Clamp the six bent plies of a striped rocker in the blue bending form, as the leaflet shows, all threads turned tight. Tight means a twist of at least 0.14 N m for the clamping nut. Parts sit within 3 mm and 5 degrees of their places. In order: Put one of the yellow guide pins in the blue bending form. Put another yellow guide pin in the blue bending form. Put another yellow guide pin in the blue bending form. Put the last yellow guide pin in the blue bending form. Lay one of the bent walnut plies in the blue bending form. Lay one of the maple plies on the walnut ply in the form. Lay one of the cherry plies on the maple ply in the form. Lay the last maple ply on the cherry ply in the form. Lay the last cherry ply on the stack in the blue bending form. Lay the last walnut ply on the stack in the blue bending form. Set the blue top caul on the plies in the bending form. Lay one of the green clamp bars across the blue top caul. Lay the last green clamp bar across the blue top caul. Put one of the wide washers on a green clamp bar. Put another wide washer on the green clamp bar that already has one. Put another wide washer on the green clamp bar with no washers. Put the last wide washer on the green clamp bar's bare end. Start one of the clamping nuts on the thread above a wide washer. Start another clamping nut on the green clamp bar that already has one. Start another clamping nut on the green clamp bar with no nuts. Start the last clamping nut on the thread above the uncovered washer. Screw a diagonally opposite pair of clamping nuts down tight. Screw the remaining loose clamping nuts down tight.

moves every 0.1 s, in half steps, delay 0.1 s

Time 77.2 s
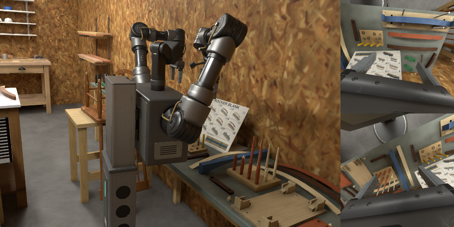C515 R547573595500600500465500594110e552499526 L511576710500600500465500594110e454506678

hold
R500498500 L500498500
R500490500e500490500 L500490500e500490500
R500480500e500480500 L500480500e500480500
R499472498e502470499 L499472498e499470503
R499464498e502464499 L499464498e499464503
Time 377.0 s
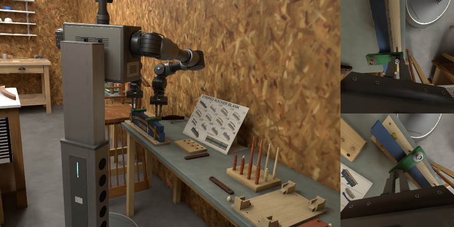C515 R485633702500600500400500502012e537540684 L442633744500600500402500483012e398521750

R500500500500500500500
hold
R500500500500500500510 L499500498498500501510
R500500500500500500508 L499500498498500501508
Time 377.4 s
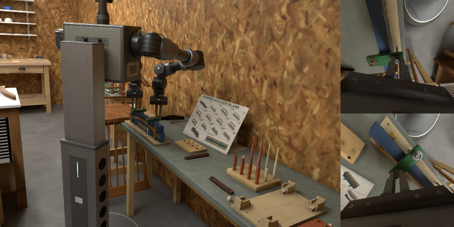C515 R485633702500600500400500503012e537540684 L442633744500600500401500484013e398520750

L500500500500498500500
hold
R499500498500474500500 L500498500500472500500
R499500498500428500500 L500500500500428500500
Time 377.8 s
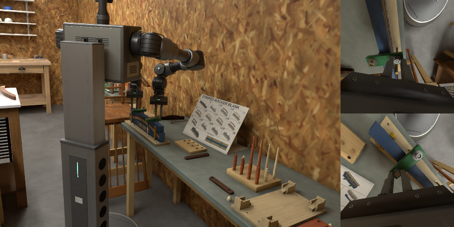C515 R485634702500600500400500496020e537540684 L442633743500600500403500477020e398521750

R500500500500392500500 L500500500500394500500
R500500500500380500500e495484509 L500500500500380500500
R498500501500382500500 L498500501501380502500
R500498500500382500500 L500500500501380502500
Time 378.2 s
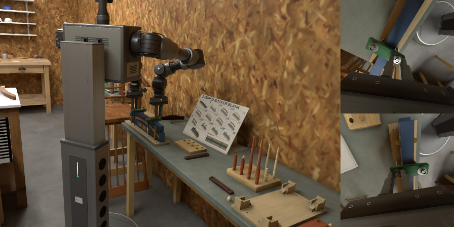C515 R485634702500600500434500425020e537537685 L442633744499600499451499413020e394528751

R500498500500380500500e492478512 L500500500502382499500
R502500499500378500500 L500500500502380499500
R498500501500380500500 L499500498500380500500
R498500501500380500500 L500500500501380502500
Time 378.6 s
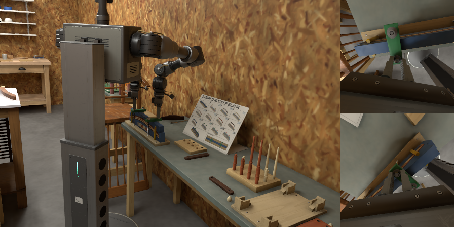C515 R485633702500600500515500401020e536534687 L442633744500600500535500406020e390535752

R500500500500380500500e493482509 L500500500501380502500
R502500499500380500500 L500500500503380501500
R502498499500382500500 L500500500502382499500e491514499
R499500498500380500500 L499500498500380500500e496506500
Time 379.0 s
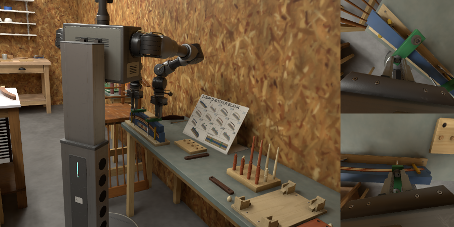C515 R485634702500600500585500448020e534530689 L442633744500600500594500465020e388540752

R498500501500380500500 L500500500500378500500e504492500
R500500500500380500500 L500500500500380500500
R500498500500380500500 L500498500500380500500e504496500
R499500498500378500500e502500499 L499500498501378502500
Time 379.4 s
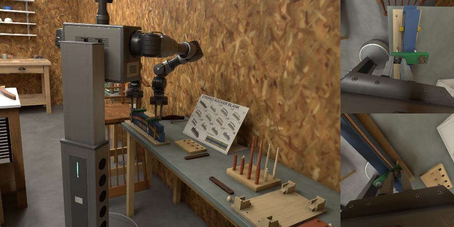C515 R485634702500600500595500532020e532527691 L442633744500600500587500550020e387540752

R500500500500380500500 L500500500501380502500e504498499
R502500499498380501500 L500500500500380500500e498500501
R501498502500382500500e503502497 L500498500502382499500e501496502
R498500501500380500500 L499500498500380500500e500502500
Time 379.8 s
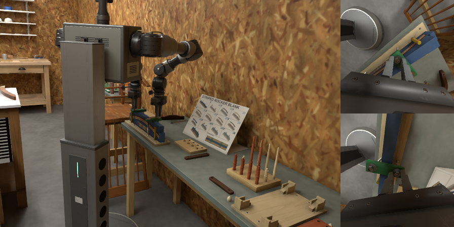C515 R485633702500600500537500593020e532526691 L442633744500600500518500598020e388540752

R499500498500380500500 L500500500500380500500e500500500
R500498500500380500500e503504497 L500500500500380500500e500500500
R499500498498406501500 L498500501500406500500e503494501
R500502500498454501500 L500500500500452500500
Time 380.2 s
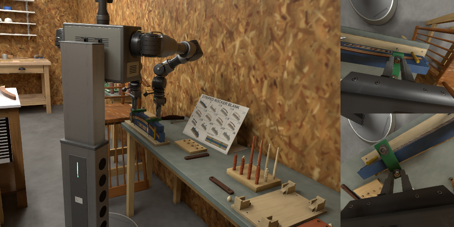C515 R485633702500600500458501591020e533527691 L442633744500600500441500581020e388539752

R501500502500486500500
hold
hold
R499500498500502500480 L500500500500500500480
hold
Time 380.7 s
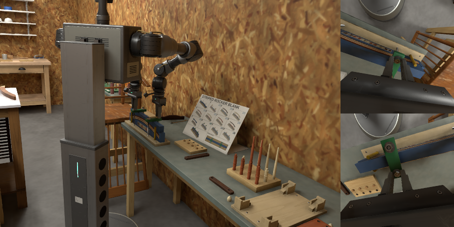C515 R485634702500600499453501588020e532527691 L442633744500600500436500577020e388539752

R500500500
hold
R500500500500508500500 L499500498500510500500
R500500500500548500500 L499500498500550500500
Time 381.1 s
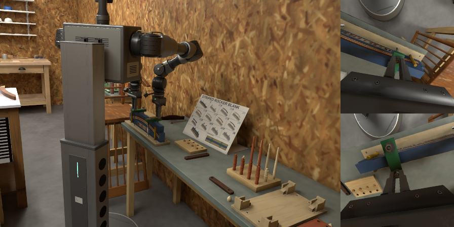C515 R485634702500600499454501589012e533527691 L442633744500600500436500577012e388539752

R500500500500592500500 L499500498500592500500
R500500500500614500500 L499500498500614500500e513470501
R500500500500618500500 L499500498500618500500
R500500500500618500500 L499500498500620500500
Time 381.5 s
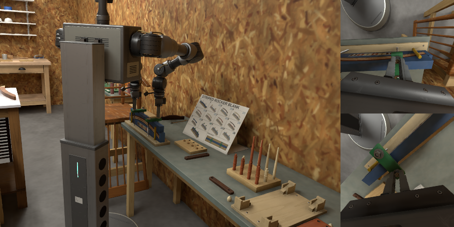C515 R485634702500600499518501598012e534531689 L442634744500600500497500600012e390534752

R500500500500620500500 L499500498498620501500e516468498
R500500500500620500500 L499500498498620501500
R500500500500618500500 L499500498500618500500
R500500500500620500500e502512495 L499500498500620500500e521468494
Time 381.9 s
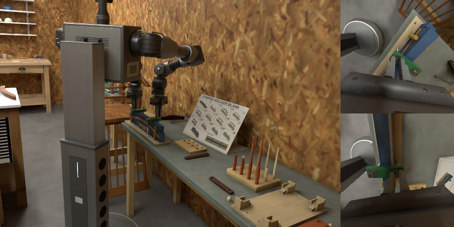C515 R485634702500600500586501550012e536535686 L442634744500600500575500566012e393528751

R500500500499620498500 L499500498500620500500
R500500500499618498500 L499500498500618500500e509482496
R500500500500620500500 L499500498500620500500e500500500
R500500500500620500500 L499500498498620501500e504498499
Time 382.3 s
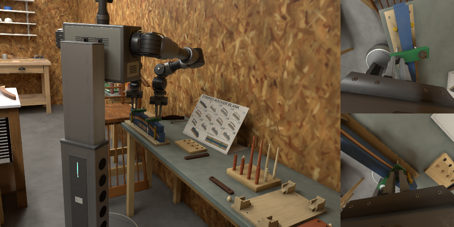C515 R485634702500600500594500466012e537538685 L442634744500600500599500486012e396524751

R500500500500620500500 L499500498498620501500e504498499
R500500500500620500500e497494503 L499500498500620500500e499504503
R500500500499620498500 L499500498500620500500e496506501
R500500500499622498500 L499500498498622501500e502502499
